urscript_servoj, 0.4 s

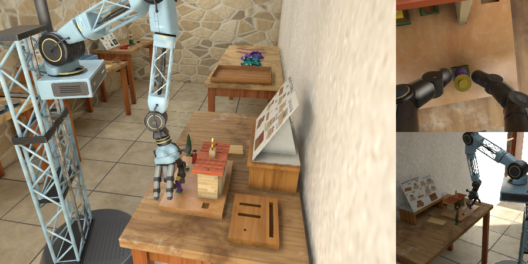R joints 22 60 -14 126 -22 -25 115, 502 -317 69, 25 -19 -95, -51 -86 4, 28, tips 0 -27 175, 30 117 163, 0 24 178, -30 119 162. Torso joints 748. Camera 485 -1308 789, 9 89 -45, 99 -11 -2
servoj([0.3773, 1.0418, -0.2469, 2.1987, -0.3794, -0.4341, 2.0031])
rq_move(208)
set_thumb([0.000, -0.027, 0.175])
set_index([0.030, 0.117, 0.163])
set_middle([0.000, 0.024, 0.178])
set_ring([-0.030, 0.119, 0.162])
set_torso([0.748])

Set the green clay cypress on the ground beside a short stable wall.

servoj([0.3784, 1.0122, -0.2443, 2.2147, -0.3819, -0.4203, 2.0001])
set_thumb([0.000, -0.026, 0.175])
set_index([0.030, 0.124, 0.158])
set_middle([0.000, 0.025, 0.178])
set_ring([-0.030, 0.124, 0.158])
